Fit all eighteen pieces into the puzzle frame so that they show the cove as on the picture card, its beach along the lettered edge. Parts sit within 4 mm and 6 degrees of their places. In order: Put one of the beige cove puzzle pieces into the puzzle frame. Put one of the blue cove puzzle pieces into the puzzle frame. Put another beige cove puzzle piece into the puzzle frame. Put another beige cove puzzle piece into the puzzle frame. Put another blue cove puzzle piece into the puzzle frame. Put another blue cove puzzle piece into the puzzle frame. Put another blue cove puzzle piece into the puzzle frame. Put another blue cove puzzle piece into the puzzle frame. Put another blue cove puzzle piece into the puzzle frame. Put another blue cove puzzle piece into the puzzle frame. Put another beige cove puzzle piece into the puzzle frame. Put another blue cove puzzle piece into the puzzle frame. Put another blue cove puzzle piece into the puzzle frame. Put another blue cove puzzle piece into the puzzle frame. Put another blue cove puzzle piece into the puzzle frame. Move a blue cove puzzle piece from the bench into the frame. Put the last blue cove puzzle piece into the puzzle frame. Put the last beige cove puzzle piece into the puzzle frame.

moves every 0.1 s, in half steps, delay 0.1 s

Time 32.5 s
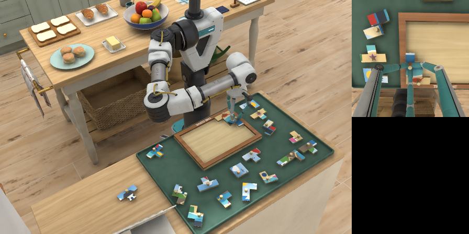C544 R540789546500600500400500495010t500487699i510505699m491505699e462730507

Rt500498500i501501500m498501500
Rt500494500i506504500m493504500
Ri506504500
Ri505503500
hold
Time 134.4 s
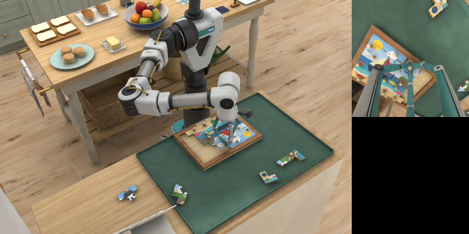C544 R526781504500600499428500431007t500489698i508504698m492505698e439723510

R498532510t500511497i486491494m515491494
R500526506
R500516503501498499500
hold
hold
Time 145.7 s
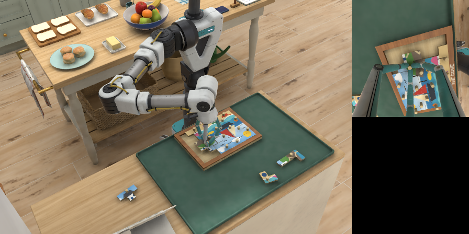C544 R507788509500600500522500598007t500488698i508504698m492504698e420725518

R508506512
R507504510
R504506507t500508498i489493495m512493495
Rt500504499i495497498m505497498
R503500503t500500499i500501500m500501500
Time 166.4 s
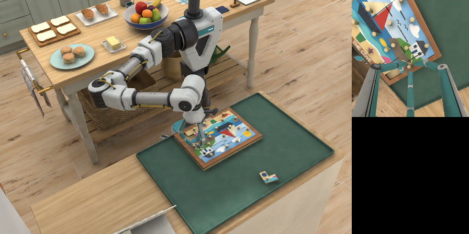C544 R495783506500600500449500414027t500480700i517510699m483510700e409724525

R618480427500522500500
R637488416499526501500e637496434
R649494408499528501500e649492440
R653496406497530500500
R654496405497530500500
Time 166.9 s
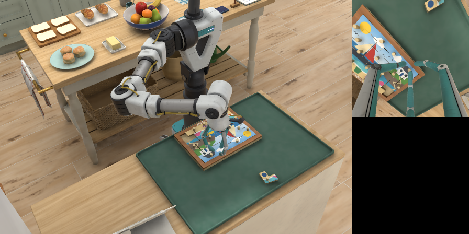C544 R520780490499600501436501423027t500480700i517510699m483510700e433723513

R654498405496530498500
R651504408496528498500
R646514410496528498500
R625524424496524498500
R599534439497520500500
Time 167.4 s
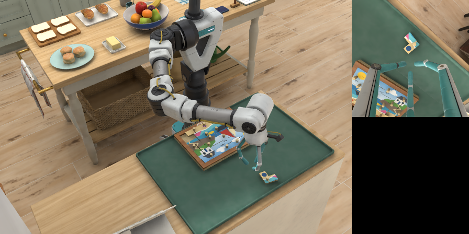C544 R550781471500600501422501437027t500480700i517510699m483510700e467721507

R564534460
R534530477496508498500
R515518489
hold
hold
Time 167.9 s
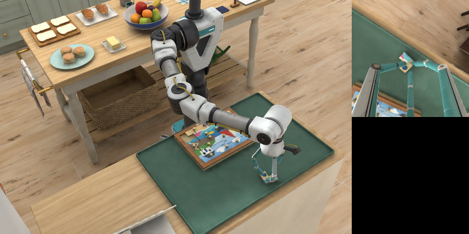C544 R561787464500600500418500443027t500480700i517510699m483510700e484722509

hold
hold
R501508504t500501500m501499500
R501518504t500505498i495497498m506496498
R501526504t500503500i499499500m502499500
R500526503t500501500i499499500m502499500
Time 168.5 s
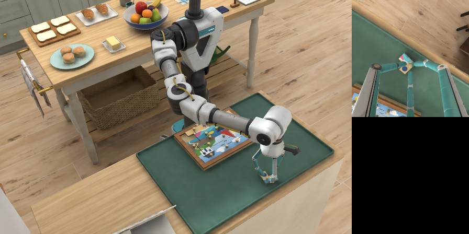C544 R562788464500600500418500443023t500482699i516509699m485509699e484723509

R498520504t500505499i494497499m506497498
R498512504t500504500i497499501m503498500
Rt500503501i498499501m502498501
Rt500502501i498499501m501499501
Rt500504500i496498500m503498500
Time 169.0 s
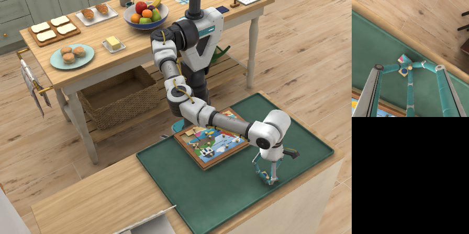C544 R562792464500600500418500443012t500487699i511507699m489506699e484725509

Rt500505500i496498500m504498500
Rt500501499i498499499m502499499
Rt500506497i492495496m508496496
Rt500511495i486491493m514492493
R501494501t500514495i483490493m516491493
R501476504
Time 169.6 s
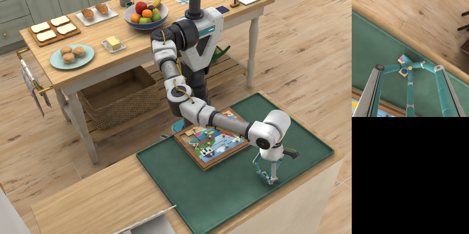C544 R562792464500600500418500443007t500490699i509505699m492505698e484725509

R500454506
R490432512500498500500i485490493
R475424523
R447432540500496500500
R419448563501494501500
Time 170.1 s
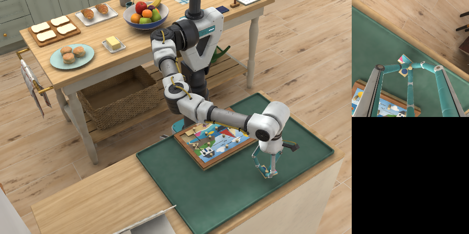C544 R559783466500600500418500443006t500490698i508505699m492505698e482721509

R392468583501490501500
R372482598501488501500
R361492606501488501500
R356496610501488501500
R358498611503488500500
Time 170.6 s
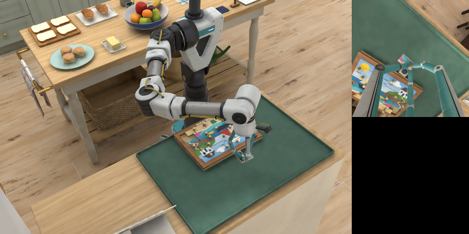C544 R536777482500600499422499437006t500490698i508505699m492505698e456721508

R358498611503488500500
R358498611504488502500
R358500611503488503500e354502563
R361498608503488503500e354496574
R365500604501490501500e360494584
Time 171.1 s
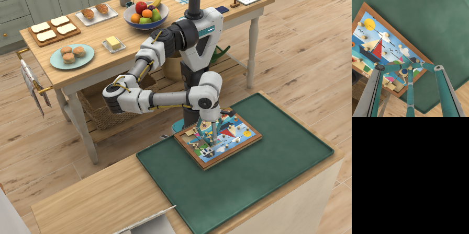C544 R505778505500600499428499431006t500490698i508505699m492505698e418723519

R385506591503490500500e380498582
R407516574t500512496i484490493m515490493e402498576
R440528550504494502500
R465538530
R487538515501498501500
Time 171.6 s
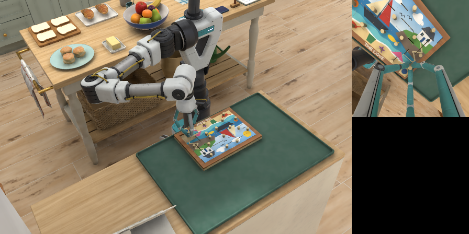C544 R487781518501600499432500427006t500490699i508505699m492505698e401722530

R495532507
R500520506
hold
hold
R501498501
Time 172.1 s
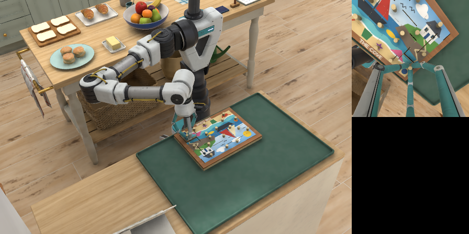C544 R486786519500600500432500427006t500490699i508505699m492505698e399723532

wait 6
R500498503500502500500
R501500501500506500500
R501504501
R501506501
R500508503500502500500
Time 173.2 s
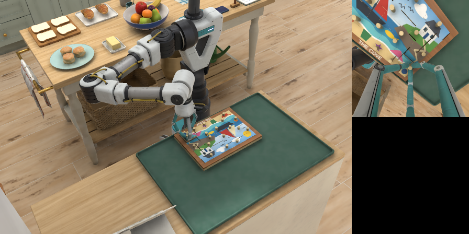C544 R486787519500600500430500428006t500490699i508505699m492505698e399723532

R500506503
R498506504
R498506504
R498506504
R500506503
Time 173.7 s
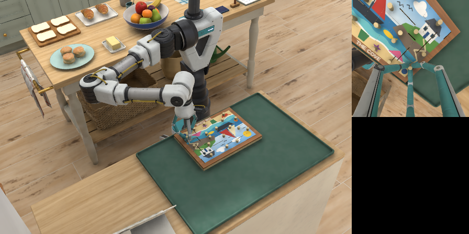C544 R486789519500600500430500429006t500490699i508505699m492505698e399724533

Rt500506498i492495497m508495497
Rt500499500i500500501m500500501
R500494503i501500500m499500500
R500492503t500499500i501501500m499501500
R500492503t500498500i502501499m498501499
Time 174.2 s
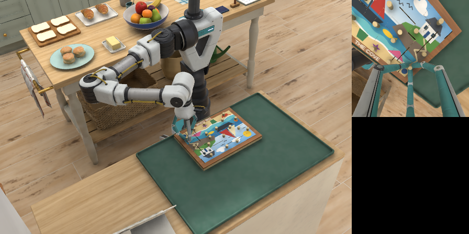C544 R486789519500600500430500429010t500488699i509506699m490505699e399724533

Rt500498500i502501500
Rt500494500i506503500m494503500
Rm494503501
Rt500496501i505502501m496503501
Rt500498501
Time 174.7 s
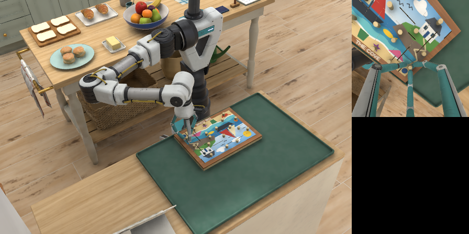C544 R485789519500600500430500429022t500482699i515509699m485508699e398724533

R501494501i501501500m499501500
R501476501
R501456501t500498500i502501500m498501500
R500434503500502500500t500492500i507504500m493504500
R497422500t500487500i511506500m489506500
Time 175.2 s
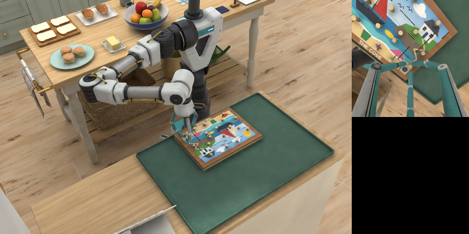C544 R486785519500600500430500429029t500479700i518510699m482510699e399723533

R492416497500506500500t500486500i512507500m488507500
R486418494499508501500
R481424491499512501500
R478432491500512500500
R478442488500512500500
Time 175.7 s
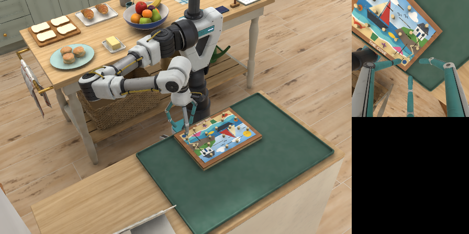C544 R483769517500600500426500433059t500463700i531518699m469518699e399721532

R481452491501512501500
R485464492
R490476495499506501500
R494486500
R499492501500502500500
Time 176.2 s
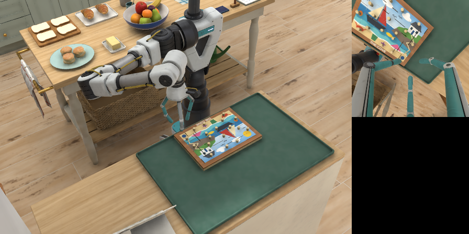C544 R480762515500600500422500437060t500463700i531518699m469518699e399719533

R500494503
hold
hold
hold
hold
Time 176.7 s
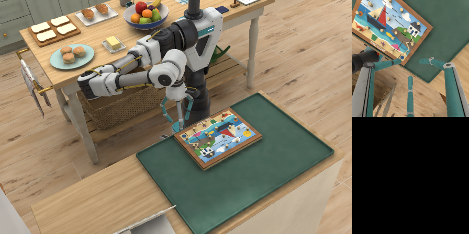C544 R479761515500600500422500438060t500463700i531518699m469518699e399719533

hold
hold
hold
hold
hold
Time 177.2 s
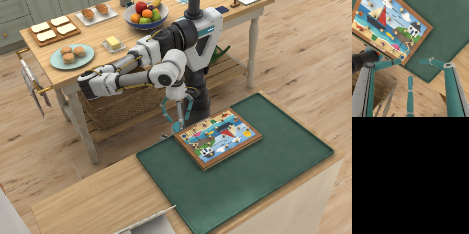C544 R479761515500600500422500438060t500463700i531518699m469518699e399719533

done
